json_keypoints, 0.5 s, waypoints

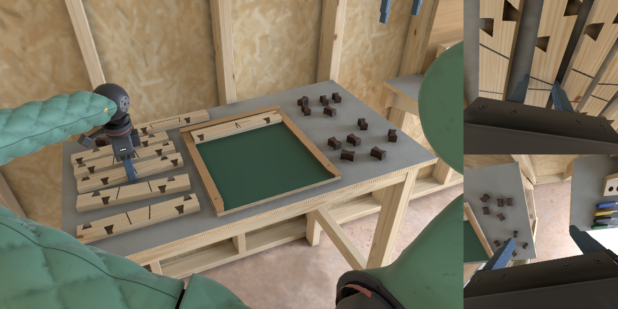R 742 -543 279, 0 0 -100, 0 -100 0, 110. L 789 301 18, 0 0 -100, 99 -11 0, 44. Camera -42 360 641, 73 -32 -61, -44 -90 -6
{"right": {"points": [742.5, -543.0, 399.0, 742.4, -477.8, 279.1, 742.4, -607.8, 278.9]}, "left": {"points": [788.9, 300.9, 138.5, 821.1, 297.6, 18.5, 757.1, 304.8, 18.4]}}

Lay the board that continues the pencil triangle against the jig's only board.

{"right": {"points": [743.2, -542.4, 399.3, 742.9, -477.3, 279.3, 743.0, -607.3, 279.3]}, "left": {"points": [785.8, 252.5, 185.8, 813.2, 249.7, 65.9, 758.8, 255.9, 65.8]}}
